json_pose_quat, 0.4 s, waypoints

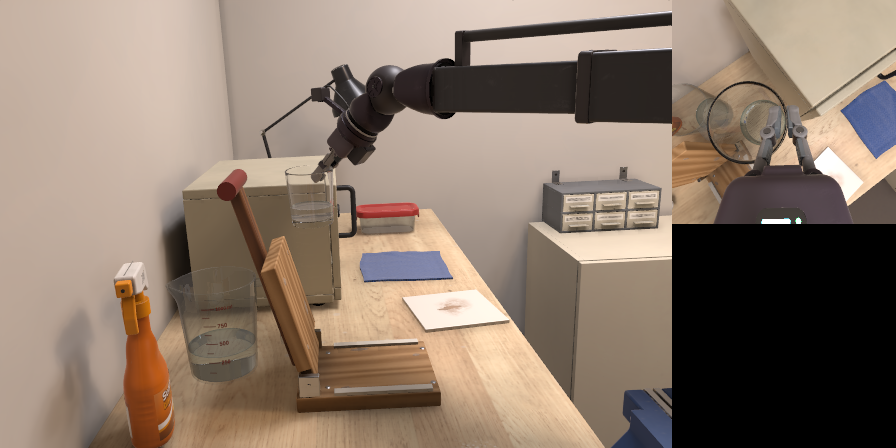R 750 -663 264, 59 -40 -70, -56 -83 0, 6. Camera 722 331 434, 0 -97 -25, -100 1 -5
{"arm": {"position": [0.750, -0.663, 0.264], "rotation": [0.113, 0.884, -0.268, 0.367], "gripper": 0.006}}

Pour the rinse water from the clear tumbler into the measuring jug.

{"arm": {"position": [0.760, -0.654, 0.265], "rotation": [0.090, 0.900, -0.212, 0.371], "gripper": 0.000}}
